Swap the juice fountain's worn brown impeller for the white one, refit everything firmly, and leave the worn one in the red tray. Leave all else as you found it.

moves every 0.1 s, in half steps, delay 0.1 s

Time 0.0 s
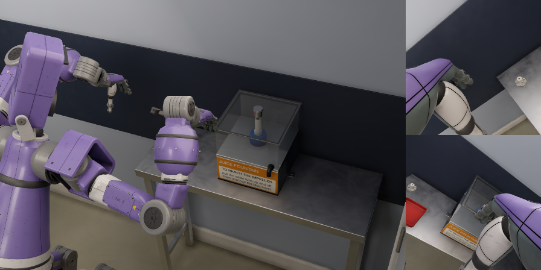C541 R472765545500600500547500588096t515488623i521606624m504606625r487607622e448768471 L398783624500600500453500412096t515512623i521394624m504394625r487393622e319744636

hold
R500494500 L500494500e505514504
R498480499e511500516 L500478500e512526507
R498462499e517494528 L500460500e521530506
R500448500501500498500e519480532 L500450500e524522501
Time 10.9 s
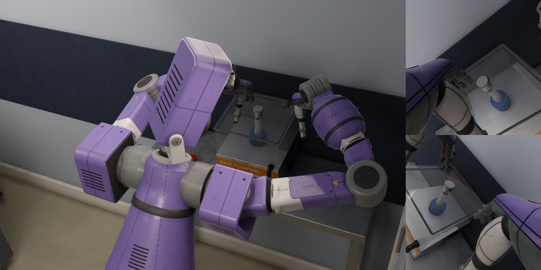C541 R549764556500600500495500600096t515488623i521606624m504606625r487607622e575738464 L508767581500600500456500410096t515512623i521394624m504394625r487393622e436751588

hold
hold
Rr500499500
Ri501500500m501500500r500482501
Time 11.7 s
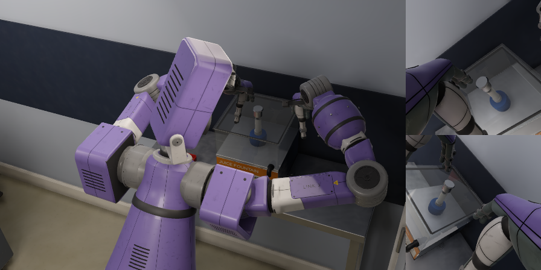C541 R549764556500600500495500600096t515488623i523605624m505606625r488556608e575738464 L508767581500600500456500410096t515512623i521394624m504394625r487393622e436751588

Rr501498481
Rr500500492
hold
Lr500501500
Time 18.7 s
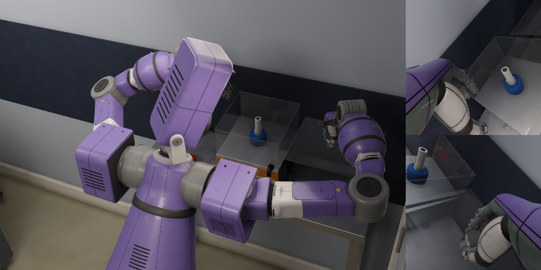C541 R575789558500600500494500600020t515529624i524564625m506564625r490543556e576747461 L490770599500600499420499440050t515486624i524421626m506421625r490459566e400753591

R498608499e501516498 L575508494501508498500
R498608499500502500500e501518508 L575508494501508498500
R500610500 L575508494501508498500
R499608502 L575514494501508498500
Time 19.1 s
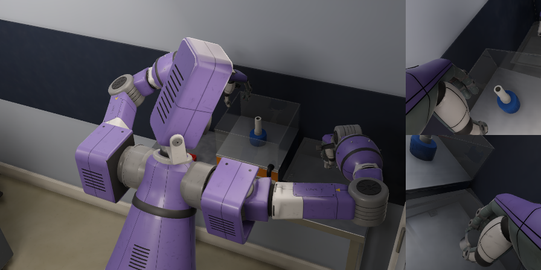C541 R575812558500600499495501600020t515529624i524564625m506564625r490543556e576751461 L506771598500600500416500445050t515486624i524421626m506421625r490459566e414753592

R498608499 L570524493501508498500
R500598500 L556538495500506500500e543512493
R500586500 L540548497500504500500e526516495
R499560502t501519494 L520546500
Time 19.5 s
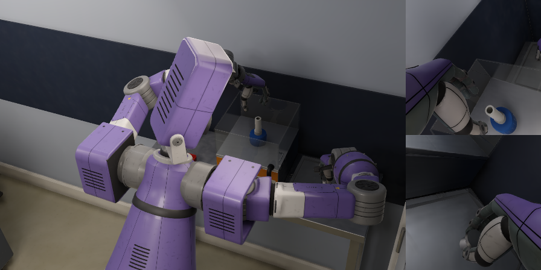C541 R575834558500600499495501600020t515529624i524564625m506564625r490543556e576756466 L519777596499600500414499449050t515486624i524421626m506421625r490459566e426754591

R498536499 L507536500
R500512500 L501518498501500498500
hold
L500502500
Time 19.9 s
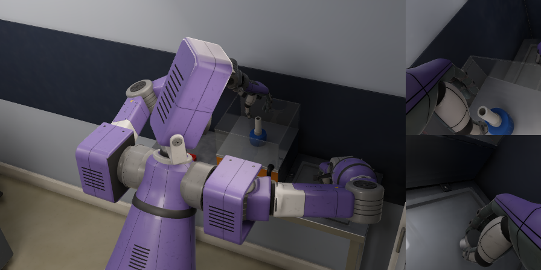C541 R575841558500600500495500600020t515529624i524564625m506564625r490543556e576759468 L521784596500600500414500450050t515486624i524421626m506421625r490459566e428757590

hold
hold
hold
R500502500t501510497i499495498m500495498 L499518502t500494500i500506500m500506500
R500500500t501500500i500499500m500499500 L499536502t500488500i500511500m500511500
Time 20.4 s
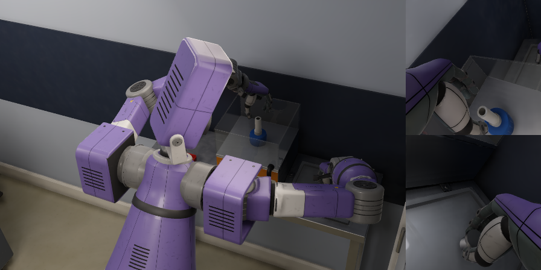C541 R575841558500600500495500600020t515529624i524564625m506564625r490543556e576759468 L521784596500600500414500450050t515486624i524421626m506421625r490459566e428757590

Rt500499500i500501500m500501500 L499548502t500488500i500513500m500512500
Rt500499500i500502500m500502500 L499544502t500489500i500513500m500512500
Rt500499500i500502500m500502500 L500538500t500490500i500512500m500512500
Rt500498500i500503500m500503500 L500528500t500490500i500507500m500505500
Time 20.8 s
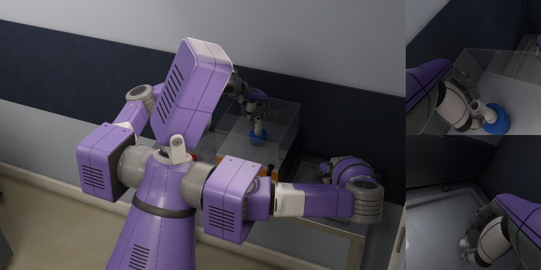C541 R575841558500600500495500600024t516526624i525565625m506566625r490543556e576759468 L521792597500600500414500450024t515473625i524435626m506434626r490459566e426762590

R500498500t500492500i500509500m500508500r500499504 L500516500t500496500i500501500m500506500
R500494500t500487500i499513500m500513500r500499505 Lt501492497i499507498m500504498r500500499
R500474500t500484500i499516500m500516500r500499505 Lt503483493i498512495m500509495r500500497
R500452500t500483500i499517500m500517500r500499505e501480483 Lt503477490i497515494m500511494
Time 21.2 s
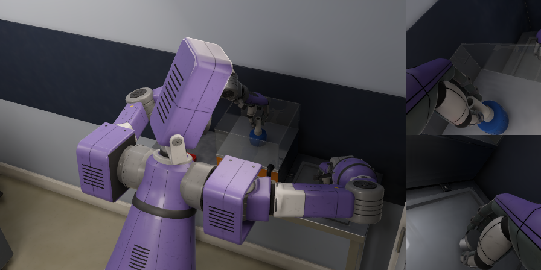C541 R575840558500600500495500600041t515519624i524574625m506574626r490542559e576758468 L521795597500600500414500450014t514469625i525439626m506440626r490459566e426764590

R499426502t500482500i500517500m500517500r500499505e500474480 Lt503476491r500500497
R500410500t500484500i500513500m500515500r500499504e499472474 Lr500500497
R500404500i500509500 Lt504476491m499510495
R500404500i500505500 Lr500500497
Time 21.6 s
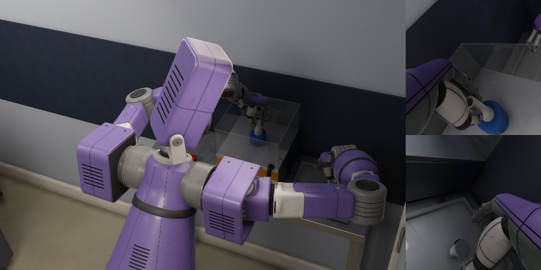C541 R575827558500600500495500600085t515497625i524596626m506596626r490541565e576754464 L521796597500600500414500450012t515468624i525441625m507441625r490459562e426765590

R499420502
R500442500 Lr500499497
R500468500
R500490500
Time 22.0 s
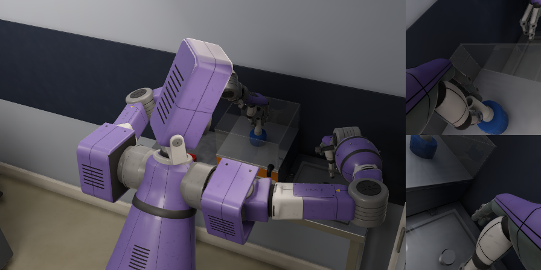C541 R575810558500600500495500600093t515493624i524601626m506600626r490540566e576751461 L521796597500600500414500450012t514468624i525441625m506441625r490459559e426765590

Lr500499498
hold
hold
L500496500
L500490500
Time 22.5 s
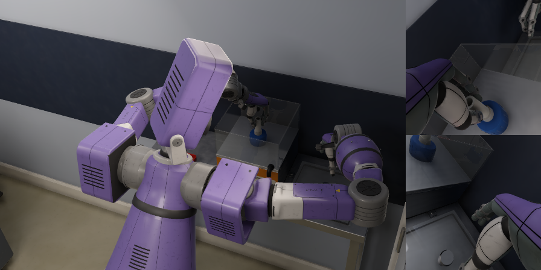C541 R575808558500600500495500600093t515493624i524601626m506600626r490540566e576751461 L521796597500600500414500450012t514468624i525441625m506441625r490458556e426765590

L500486500
L500482500
L500486500t504483494i497511496m500507497r500499499
L500488500
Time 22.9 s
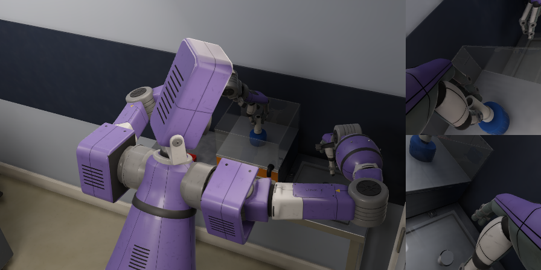C541 R575808558500600500495500600093t515493624i524601626m506600626r490540566e576751461 L521793597500600500413500450012t514468624i525441625m506441625r490458556e426764590

L500490500
L500490500
hold
hold
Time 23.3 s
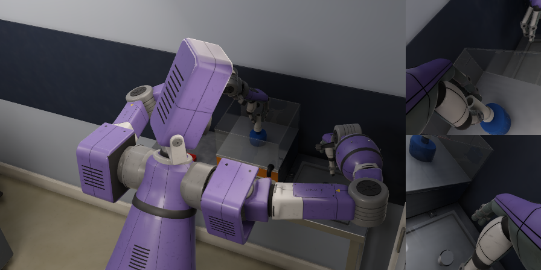C541 R575808558500600500495500600093t515493624i524601626m506600626r490540566e576751461 L521791597500600500414500450012t516468624i524441626m506441625r490457555e427762590

L500500500
hold
L500496500e497490500
L500474500
R500496500 L496446502
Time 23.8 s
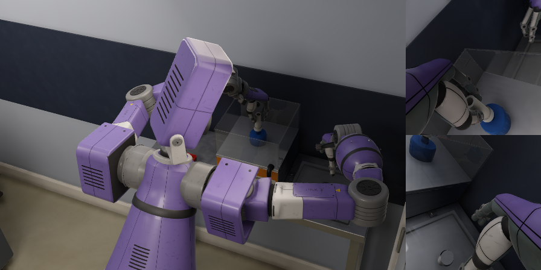C541 R575808558500600500495500600093t515493624i524601626m506600626r490540566e576750461 L521789597500600500414500450012t516468624i524440626m506441625r490457555e427760590

R500474500 L486420509
R499442502 L469408517500498500500
R495412504 L446418532500496500500
R487398508500504500500 L426444542500496500500
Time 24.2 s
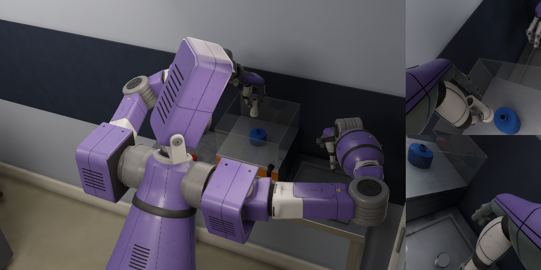C541 R575801558500600500495500600093t515493624i524601626m506600626r490540566e576749460 L516774599500600500414500449012t516468624i524440626m506441625r490457555e426754591

R473392519500508500500 L410468552500494500500e424488508
R455402533500514500500 L405490556499494502500t502483494m500506498e419498504
R435428546500520500500e499460554 L406508554499494502500e418510498
R419450557500526500500e497454570 L407522553500494500500e416518494
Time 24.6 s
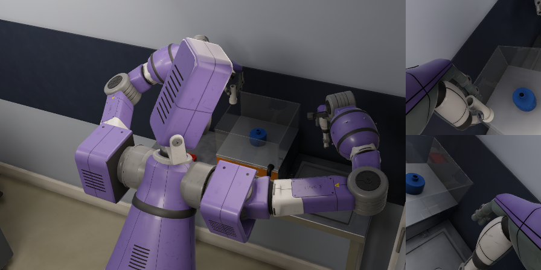C541 R566778565500600500505500600093t515493624i524601626m506600626r490540566e576742467 L495769611500600500416500445012t515468624i524441626m507441625r490457555e407752592

R410474562498528499500 L416546547500494500500e420528489
R406488567500530500500 L427566543500494500500
R406498567500530500500 L449586531
R406500567502530501500 L468600519499498502500
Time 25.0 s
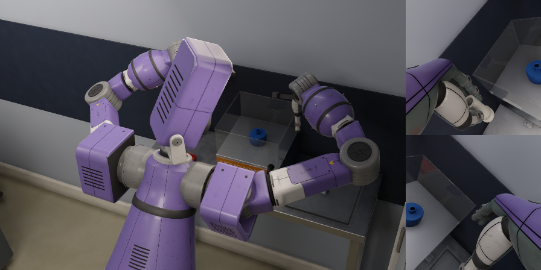C541 R550775576500600500523500597093t515493624i524601626m506600626r490540566e574736481 L481779619500600500419500442012t515468624i524441626m507441625r490457555e395757590

R405502566502530501500e459464607 L486608509
R409504564500534500500e446464610 L495610504
R420512555500542500500e440472605 L498612499
R440522542500550500500e439480590 L498612499t502481493i497513495m499507496
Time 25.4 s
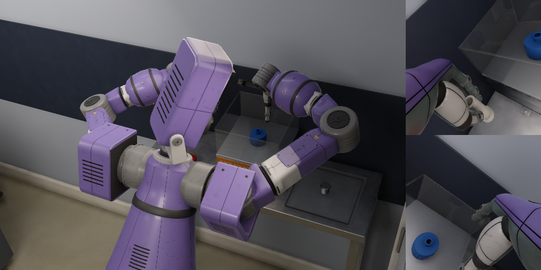C541 R530775590500600499545500589093t515493624i524601626m506600626r490540566e566728504 L479801621500600499419499442012t515468624i524441626m507441625r490457555e389767587

R461528528502554501500 L500610500t502482494i497512496m499507497
R474530518503554500500 L500608500
R482532511501554498500 L501600498t503480493i497513495m500507497
R486534509500554500500 L501588498t503482494i498513495m500506497e501530488
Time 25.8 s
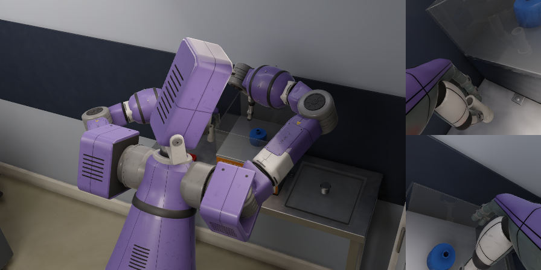C541 R523781595500600500575500566093t515493624i524601626m506600626r490540566e555726520 L478824621499600499419499442012t515468624i524440626m506442625r490457555e387776584

R492536507500554500500 L500562500t502484495i498512496
R495536504500554500500 L499538502t502481493i498513495m500507497
R499536502500554500500 L500518500t502483495i497511496m500505498
R499536502500554500500e463522535 L500506500
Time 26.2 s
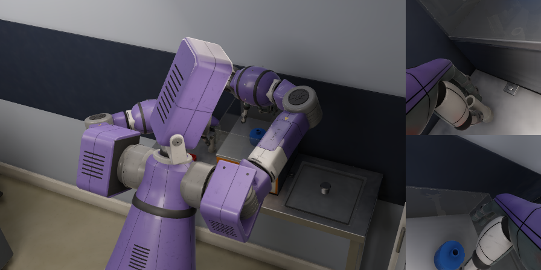C541 R521789596500600500596500527093t515493624i524601626m506600626r490540566e544731532 L478836621500600499419499442012t515468624i524441626m506441625r490457555e388782582

R500536500500554500500e462520534
R500534500500552500500
R500532500500544500500
R500524500498532499500
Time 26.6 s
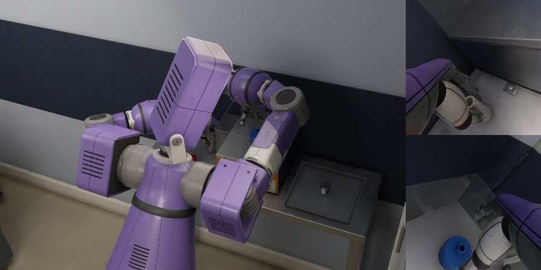C541 R521796597500600500600501493093t515493624i524601626m506600626r490540566e539735537 L478836621500600500419500442013t515468624i523440626m506441625r490457555e388782582

R500512500498518499500
R500504500500506500500
hold
hold
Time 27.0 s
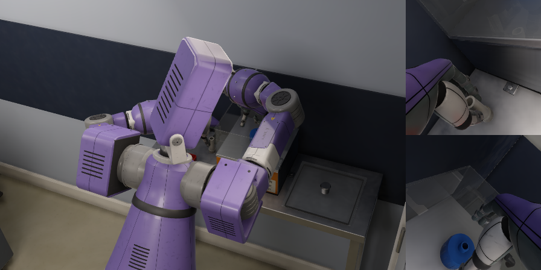C541 R521798597500600500598500482093t515493624i524601626m506600626r490540566e536738539 L478836621500600500419500442013t515468624i523440626m506441625r490457555e388782582

R500518500t500502500i500498500m500498500 L500498500t502487496i499509497m500504498
R500536500t500508500i500492500m500492500 Lt501496499i500503499m500501499
R500544500t500511500i500489500m500489500 Lt500501500i500499500m500499500
R500542500t500511500i500490500m500489500 Lt500501500i499499500m500499500
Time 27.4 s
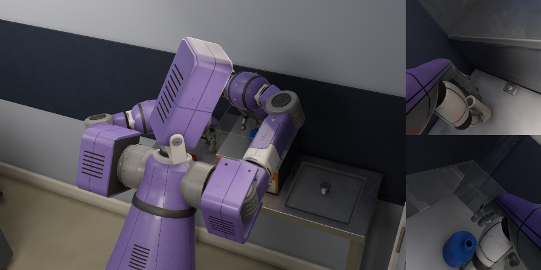C541 R521803597500600500598500483082t515498625i524595626m506595626r490540566e536740540 L478836621500600500419499442014t515469624i524440626m506441625r490457555e388782582

R500534500t500510500i500490500m500488500 Lt500502500i499498500m500498500
R500528500t500511500i500490500m500488500 L500494500t500502500i499498500m500498500
R500514500t500510500i500490500m500495500 L500472500t500505500i500493500m500493500r500501502
Rt500507500i500496500 L500444500t500510500i500489499m500488500r500501505
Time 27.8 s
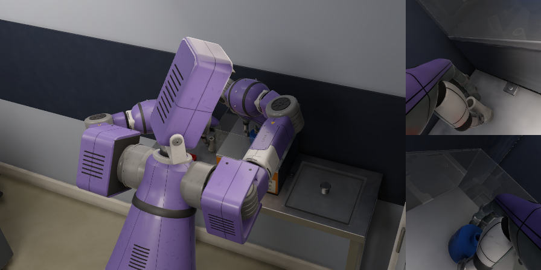C541 R521810597500600500598500483056t515511625i524582626m506581626r490540566e536744540 L478835621500600500419499442019t515472624i523437626m506438625r490457555e388781582

Rt500503499m500496499 L502414501t500511500i500488499m500487500r500501505
Rt500515498i499492499m500490498r500500498 L500396500t500507500i500492500r500501505
Rt501527495i498486498m499484496r500500497 L500386500r500501505
Rt502530494i498484497m499483496r500500497 L500390500500500500500r500501504e501452516
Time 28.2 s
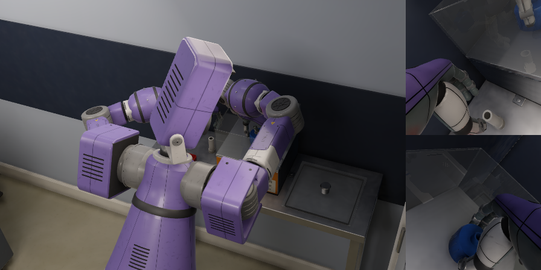C541 R521810597500600500598500483054t515512624i524580626m506581625r490540565e536745540 L478817621500600500419500442043t515482624i523424625m506425625r490458562e387776584

Rt502532493i498482497m500481495r500500497e497494500 L500408500r500501503e505456514
Rr500500497 L500432500r500501502
L500462500
Rt502531493i499484497m499482495r500501497 L500486500
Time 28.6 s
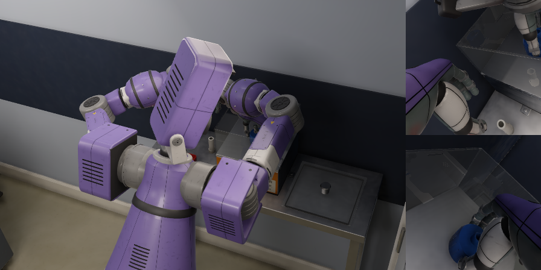C541 R521810597500600500598500483052t516513624i524579625m507580625r490540561e536744540 L479799621500600500419500442044t515483624i523424626m506424625r490460566e388767587

Rt501529494m499483496
Rt501527495i499485498m499484497r500501497
Rt501525495i498486498m500485496
Rt501524496i498487498m500486497r500501498
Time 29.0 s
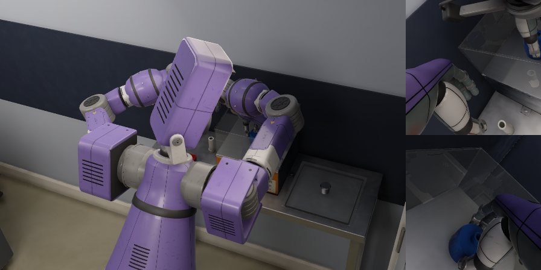C541 R521810597500600500598500483052t516513624i524579625m506580625r490542557e536744540 L478799621500600500419500442044t515483624i523424626m506424625r490460566e388767587

R500500500500496500500t501522496i498488498
R498500499500476500500m500487497r500501499
R500500500500450500500
R500498500500420500500t498524496i499487498m500486497e548476466
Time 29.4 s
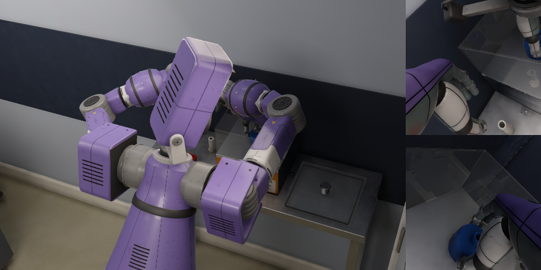C541 R521810596500600500600500494053t519513624i523580625m506580625r490543556e537743540 L478799621500600500419500442044t515483624i523424626m506424625r490460566e388767587

R499498502500398500500t496527495i500485498m500485497
R499498502502388501500t496528495e572476439
R500498500502388501500i499485498m501484496
R500498497500388500500t500527495e570494428
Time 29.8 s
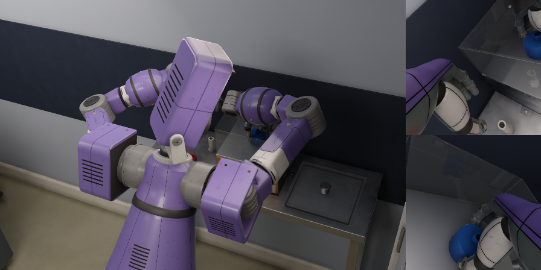C541 R521809597500600500579500562052t515513624i524579625m506580626r490543556e549739530 L478799621500600500419500442044t515483624i523424626m506424625r490460566e388767587

R500498497500390500500t501526495i498487498m500485496
R500500497499392502500e550500435 Le502498501
R500500497499402502500t501525496e532490451
R501500498499412502500t501524496
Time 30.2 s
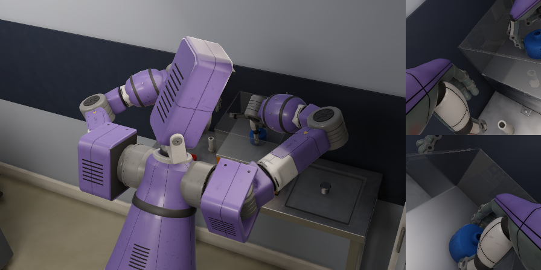C541 R521809597501600499512500599053t515513624i524580625m506580626r490543556e561738517 L479799621500600500419500442044t515483624i523424626m506424625r490460566e388766587

R501500498500422503500e512500481
R503500500500430503500t502524496
R503500500499430502500e512552494
R503500500499428502500e509582504
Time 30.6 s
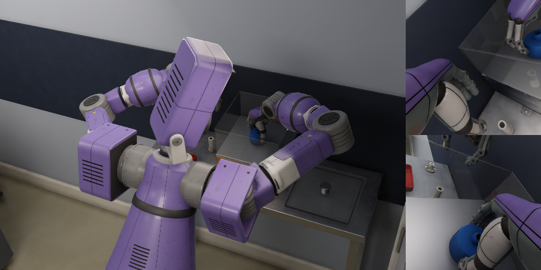C541 R521809597501600500457500590053t515512624i524579625m506580625r490543556e564738512 L478799621500600500419500442044t515483624i523424626m506424625r490460566e388766587

R503498500499422502500t501526495e500592510
R503498500500414500500
R503500500500402500500
R500500500500400500500
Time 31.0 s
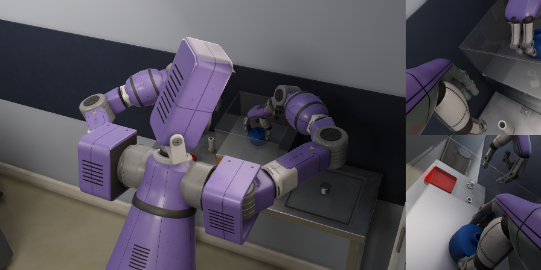C541 R521809597500600500414500552053t515513624i524580625m506580625r490543556e564754515 L478799621500600500419500442044t515483624i523424626m506424625r490460566e388766587

R500500500500414500500
R500498500500438500500
R500494500500468500500
R500492500
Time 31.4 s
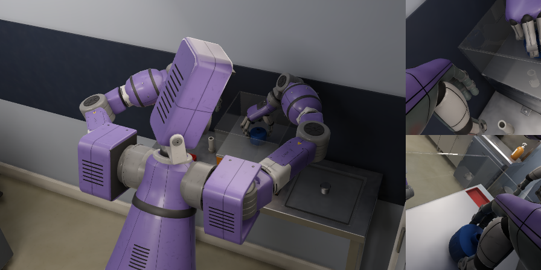C541 R521808596499600500400499500053t515512624i524579625m506580625r490543556e553758527 L479799621500600500419500442044t515483624i523424626m506424625r490460566e388766587

R502496501500500497500
hold
hold
hold
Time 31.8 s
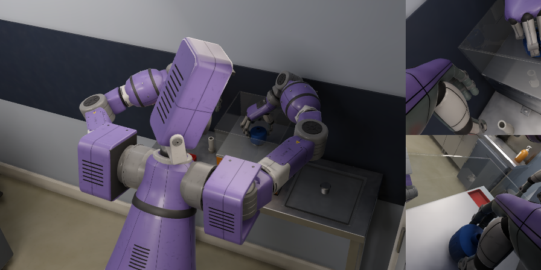C541 R521808596500600500400500499053t515512624i524579625m506580625r490543556e552758528 L478799621500600500419500442044t515483624i523424626m506424625r490460566e388766587

R500474500
R500444500
R500414500
R500402497e499448502 L500496500
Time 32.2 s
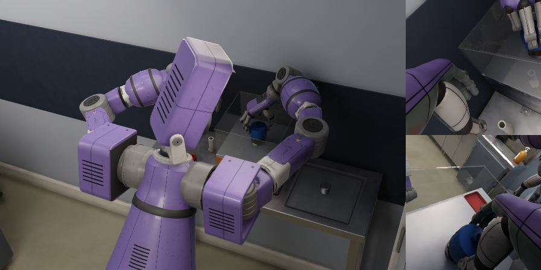C541 R521800597500600500400500499053t515512624i524579625m506580625r490543556e552755528 L478799621500600500419500442044t515483624i523424626m506424625r490460566e388766587

R507396490500502500500e505444494 L501476498
R517398478500506500500e517448478 L505450496
R534414458499512502500e535462457 L517426491500502500500
R550432440499518502500e552470434 L531412483
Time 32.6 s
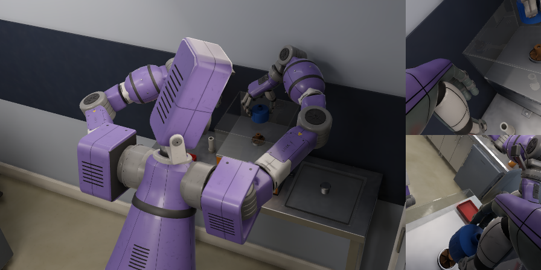C541 R523779593500600501400500502053t515512624i524579625m506580625r490543556e554745527 L479792621500600500419500442044t515483624i523424626m506424625r490460566e389764588

R561460426500524500500 L550420470500504500500
R566482420500524500500t502525495 L567438461500504500500
R570496415499526502500 L581462453500506500500
R570500415499526502500 L589478449500506500500
